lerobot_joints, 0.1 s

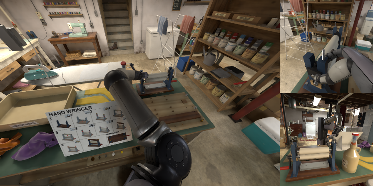R joints 111 14 -51 75 -29 -16 154, 463 -647 202, 53 -50 -68, -70 -72 -1, 45, tips 12 11 105, 20 67 105, 5 69 106, -8 34 55. Torso joints 829. Base. Head -56 46. Camera 97 -70 683, 39 -58 -72, -83 -56 0
{"j1.pos": 110.8, "j2.pos": 13.7, "j3.pos": -51.4, "j4.pos": 75.4, "j5.pos": -28.8, "j6.pos": -16.0, "j7.pos": 154.0, "grip.pos": 55, "thumb_x.pos": 12.4, "thumb_y.pos": 11.0, "thumb_z.pos": 104.8, "index_x.pos": 19.6, "index_y.pos": 67.4, "index_z.pos": 105.5, "middle_x.pos": 5.4, "middle_y.pos": 68.8, "middle_z.pos": 105.9, "ring_x.pos": -8.4, "ring_y.pos": 33.6, "ring_z.pos": 55.2, "t1.pos": 828.7, "forward.pos": 0.0, "left.pos": 0.0, "turn_left.pos": 0.0, "pan.pos": -55.8, "tilt.pos": 45.6}

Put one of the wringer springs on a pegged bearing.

{"j1.pos": 115.3, "j2.pos": 10.5, "j3.pos": -53.2, "j4.pos": 83.4, "j5.pos": -29.3, "j6.pos": -13.3, "j7.pos": 153.1, "grip.pos": 43, "thumb_x.pos": 12.4, "thumb_y.pos": 16.0, "thumb_z.pos": 104.8, "index_x.pos": 19.6, "index_y.pos": 62.4, "index_z.pos": 105.5, "middle_x.pos": 5.4, "middle_y.pos": 63.5, "middle_z.pos": 105.7, "ring_x.pos": -8.4, "ring_y.pos": 33.6, "ring_z.pos": 55.3, "t1.pos": 828.7, "forward.pos": -0.1, "left.pos": -0.1, "turn_left.pos": 0.0, "pan.pos": -55.7, "tilt.pos": 45.6}
